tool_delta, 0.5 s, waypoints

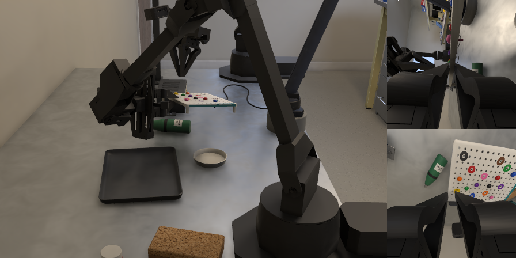R -30 316 1038, -16 92 -35, 55 -21 -81, 11. L -47 352 946, 60 19 78, -5 98 -20, 6. Camera 479, 0 41 91, 100 0 0

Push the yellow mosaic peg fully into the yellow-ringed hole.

R522484469500500500533 L496514415486512531494
